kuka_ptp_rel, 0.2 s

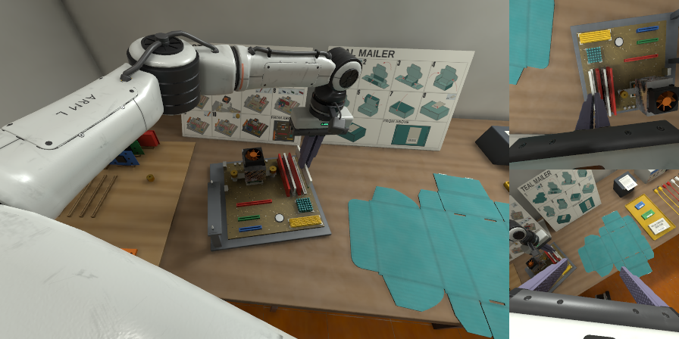R joints 120 56 -69 125 -72 107 -85, 369 -219 389, 42 3 -91, -34 -92 -19, 128. L joints 89 7 -100 56 94 -86 -100, 562 64 81, -4 7 -100, -51 85 7, 5. Torso joints 384. Base. Camera 141 31 528, 59 26 -77, 40 -92 0

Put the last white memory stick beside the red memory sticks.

L: PTP_REL {A1 -0.81, A2 -0.15, A3 -0.09, A4 -0.57, A5 -0.40, A6 0.54, A7 -0.40}
L: GRIP(0.0)
